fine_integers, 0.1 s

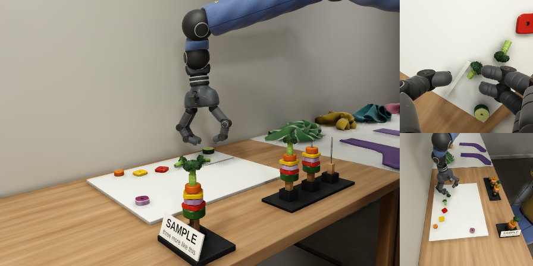R 856 -278 80, -11 5 -99, 98 17 -11, 43, tips 0 -34 159, 15 32 160, -15 32 160. Camera 291 642 349, 52 -82 -21, -85 -53 -4
85575,-27816,7969,-19550,-23049,571,4307,0,-3384,15872,1517,3184,16010,-1517,3161,16038

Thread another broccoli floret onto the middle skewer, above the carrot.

86955,-28042,5980,-20752,-22198,524,4309,0,-3387,15875,1517,3191,16001,-1517,3170,16029
